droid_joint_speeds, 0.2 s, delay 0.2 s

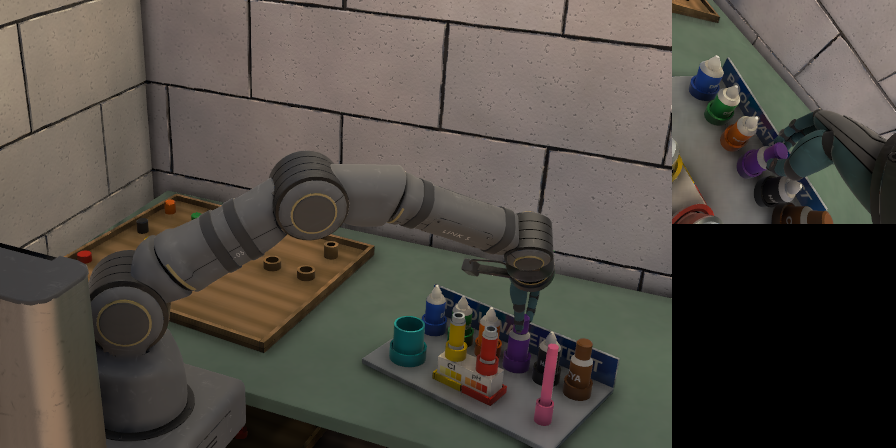R joints 60 51 8 62 33 49 -73, 467 -414 958, 1 1 -100, 100 0 1, 19, tips 13 24 105, 20 56 105, 6 55 105. Torso joints 577. Base. Camera -744 -634 1692, 82 36 -44, 41 -91 2

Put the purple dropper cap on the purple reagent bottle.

[-0.05, -0.11, -0.04, 0.00, -0.05, 0.06, 0.09, 0.62, 0.000, -0.025, -0.001, 0.000, 0.018, 0.000, 0.000, 0.013, 0.000, 0.000, 0.000, 0.000, 0.00]
